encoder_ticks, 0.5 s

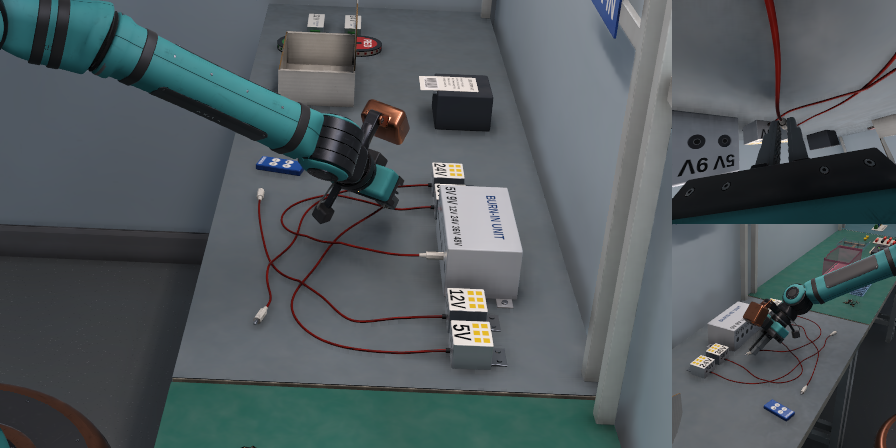R joints -40 4 115 56 34 -80, 550 539 845, 14 72 -68, -98 20 0, 11. Camera 1135 -1001 1684, -35 81 -48, 91 42 3
1597,2098,3357,2691,2433,1137,11

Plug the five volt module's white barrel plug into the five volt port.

1543,2059,3364,2259,2251,1786,0
